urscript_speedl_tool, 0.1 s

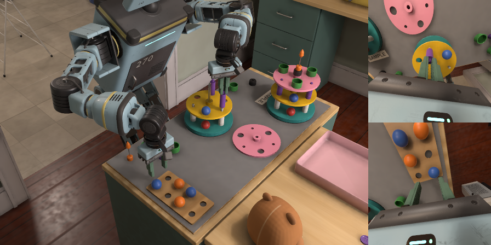R -97 927 860, 0 100 0, -74 1 -67, 45. L 136 826 1159, 0 100 0, -96 0 -28, 8. Base. Camera 1022, -1 65 76, 100 1 0

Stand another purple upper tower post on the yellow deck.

speedl(in_tool([0.016, 0.040, 0.086, 0.03, 0.08, -0.21]), a=5) # right
rq_move(151) # right
speedl(in_tool([0.000, 0.000, 0.000, 0.00, 0.00, 0.00]), a=5) # left
rq_move(254) # left
set_base([0.000, 0.000, 0.00])
